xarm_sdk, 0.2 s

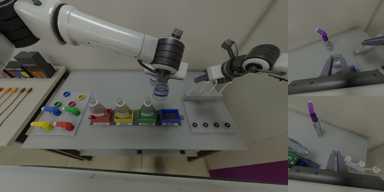R 567 -255 943, 55 18 -82, 31 -95 0, 9. L 519 -65 998, 63 -12 -76, -20 -98 0, 26. Base. Head 3 52. Camera 145 4 1323, 61 4 -79, 6 -100 0
right.set_servo_cartesian([566.8, -254.7, 943.4, -179.7, -35.3, 18.1])
right.set_gripper_position(59)
left.set_servo_cartesian([519.3, -65.5, 998.4, -179.7, -40.1, -11.6])
left.set_gripper_position(171)
base.move(0.0, 0.0, 0.0)
head.move(3.4, 52.0)

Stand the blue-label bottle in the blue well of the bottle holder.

right.set_servo_cartesian([566.7, -254.7, 943.4, -179.7, -35.3, 18.1])
right.set_gripper_position(46)
left.set_servo_cartesian([479.0, -94.9, 988.4, -179.7, -39.9, -11.7])
left.set_gripper_position(138)
base.move(-0.2, 0.0, 0.0)
head.move(3.3, 51.9)
